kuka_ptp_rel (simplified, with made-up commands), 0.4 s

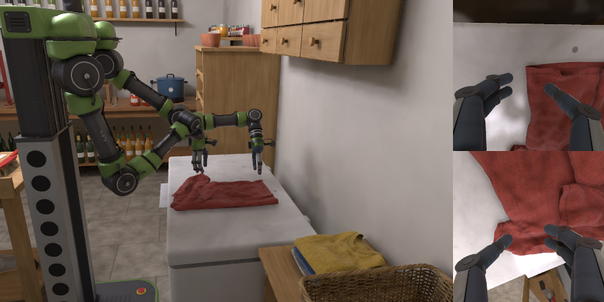R joints -34 9 115 16 -84 152, 469 67 956, 10 0 -99, -43 -90 -4, 48, tips 0 -33 145, 12 32 146, -12 32 146. L joints -2 46 48 45 -91 88, 733 107 916, 7 -8 -99, -9 -99 7, 48, tips 0 33 145, 12 -32 146, -12 -32 146. Torso joints 640. Base. Camera 374 -1263 1484, 14 94 -32, 99 -15 1

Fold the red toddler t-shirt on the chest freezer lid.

R: PTP_REL {A1 0.04, A2 -0.08, A3 0.14, A4 0.06, A5 -0.05, A6 0.00}
R: GRIP(47.9)
L: PTP_REL {A1 -0.05, A2 0.03, A3 -0.04, A4 -0.05, A5 0.03, A6 0.03}
L: GRIP(48.3)
SET_base({forward -0.1, left -0.4, turn_left 0.03})
